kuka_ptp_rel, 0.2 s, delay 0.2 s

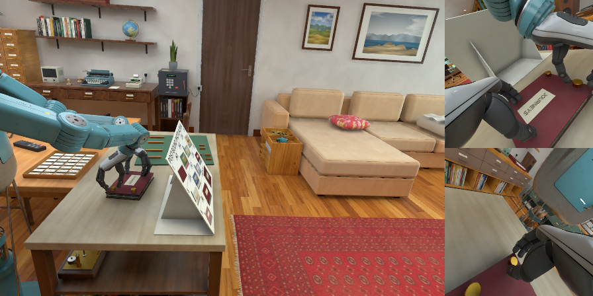R joints 66 5 -76 44 88 -104 -134, 441 -97 850, 0 0 -100, -99 13 0, 27, tips 15 26 124, 24 68 126, 6 68 125. L joints 50 2 -36 48 62 -58 -29, 552 -6 843, -22 -26 -94, -66 75 -5, 60, tips 16 -9 125, 21 -84 125, 4 -84 125. Torso joints 359. Base. Camera 293 -1109 1388, 49 79 -36, 86 -51 6

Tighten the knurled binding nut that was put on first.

R: PTP_REL {A1 -0.12, A2 -0.28, A3 -0.07, A4 -0.75, A5 -0.17, A6 0.19, A7 -0.51}
L: PTP_REL {A1 0.09, A2 -0.07, A3 0.05, A4 -0.27, A5 0.10, A6 0.02, A7 -0.19}
L: GRIP(47.8)
L: SET_thumb({thumb_x 2.6, thumb_y -7.7, thumb_z -0.6})
L: SET_index({index_x 0.0, index_y 5.8, index_z 0.0})
L: SET_middle({middle_x 0.4, middle_y 4.1, middle_z -0.3})
